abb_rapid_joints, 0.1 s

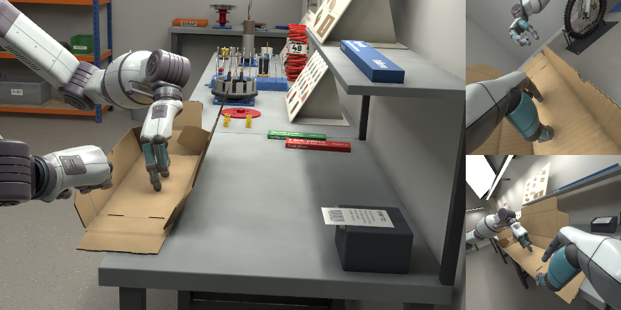R joints 24 61 -3 108 122 -54 -21, 563 -300 838, -21 74 -64, 87 44 23, 16, tips 21 32 152, 23 84 154, 9 54 92. L joints 70 30 -48 104 69 -75 -42, 660 -7 763, 12 -1 -99, 3 100 -1, 44, tips 20 -14 153, 21 -102 155, 8 -54 93. Torso joints 390. Base. Camera 867 -1323 1221, -3 96 -29, 100 5 4
T_ROB_R: MoveAbsJ [24.2,61.2,-3.2,108.3,122.5,-53.5,-20.7], vmax, fine, tool0;
T_ROB_R: g_MoveTo 16.4;
T_ROB_R: Set_thumb [21.5,32.3,152.4];
T_ROB_R: Set_index [22.8,84.0,154.1];
T_ROB_R: Set_middle [8.7,54.1,92.3];
T_ROB_L: MoveAbsJ [69.7,29.9,-47.5,104.3,69.0,-74.8,-42.1], vmax, fine, tool0;
T_ROB_L: g_MoveTo 44.1;
T_ROB_L: Set_thumb [20.4,-13.6,152.9];
T_ROB_L: Set_index [21.3,-101.8,154.7];
T_ROB_L: Set_middle [8.4,-54.4,92.7];
Set_torso [389.6];
Set_base [0.0,0.0,0.0];

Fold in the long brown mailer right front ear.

T_ROB_R: MoveAbsJ [13.3,59.0,3.3,110.6,125.1,-47.6,-15.9], vmax, fine, tool0;
T_ROB_R: g_MoveTo 20.8;
T_ROB_R: Set_thumb [21.1,28.7,153.4];
T_ROB_R: Set_index [22.0,86.5,154.6];
T_ROB_R: Set_middle [8.7,54.3,93.0];
T_ROB_L: MoveAbsJ [69.3,29.8,-47.7,103.6,68.9,-74.4,-42.8], vmax, fine, tool0;
T_ROB_L: g_MoveTo 44.4;
T_ROB_L: Set_thumb [21.2,-13.9,153.4];
T_ROB_L: Set_index [21.6,-102.2,154.9];
T_ROB_L: Set_middle [8.6,-54.2,92.8];
